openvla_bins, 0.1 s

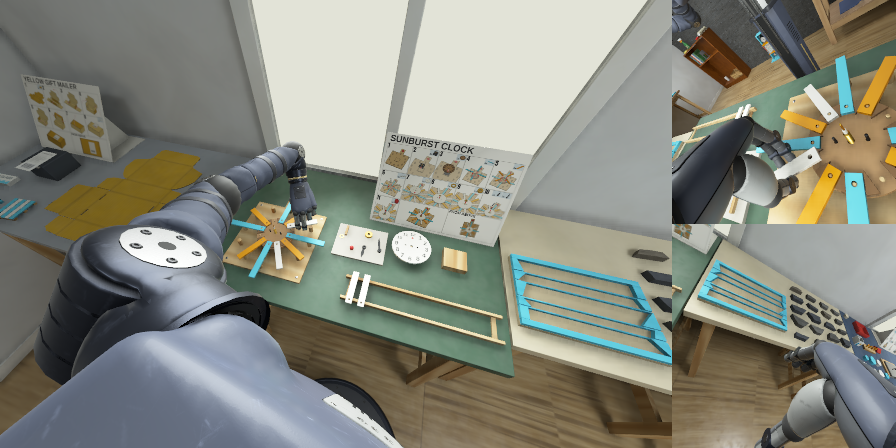R 563 401 272, 0 62 78, 63 -61 48, 96, tips 15 -12 123, 21 106 124, 4 106 125, -13 107 122, -28 104 102. L -115 -3 825, 2 67 74, -23 -72 66, 14, tips 15 -31 124, 24 -60 126, 6 -61 125, -10 -42 56, -22 -41 51. Base. Head 39 52. Camera 704, 0 -62 -78

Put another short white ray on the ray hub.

128 128 128 128 128 128 255 128 128 128 128 128 128 128 128 128 128 128 128 128 128 128 128 128 128 128 128 128 1 128 128 128 128 128 128 128 128 128 128 128 128 128 128 128 128 128 128 128 128
